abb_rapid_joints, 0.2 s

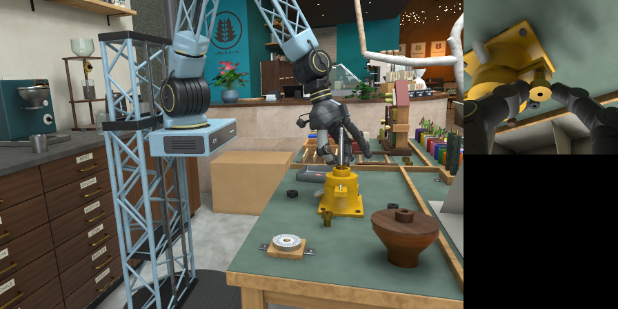R joints 37 20 28 136 -58 16 -14, 568 -125 106, 28 -13 -95, 54 84 5, 21, tips 0 -24 175, 30 96 176, 0 20 178, -30 95 176. Torso joints 480. Camera 544 -1109 349, -28 94 -21, 96 27 -6
MoveAbsJ [37.2,19.9,28.4,135.7,-58.0,15.8,-13.7], vmax, fine, tool0;
g_MoveTo 20.9;
Set_thumb [0.0,-24.0,175.2];
Set_index [30.3,96.0,175.8];
Set_middle [0.0,20.2,177.6];
Set_ring [-30.3,94.6,175.8];
Set_torso [480.1];

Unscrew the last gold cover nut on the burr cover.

MoveAbsJ [36.7,19.8,28.1,135.6,-57.6,16.2,-12.7], vmax, fine, tool0;
g_MoveTo 7.1;
Set_thumb [0.0,-22.0,174.7];
Set_index [30.3,97.6,175.2];
Set_middle [0.0,16.8,177.1];
Set_ring [-30.3,97.2,175.3];
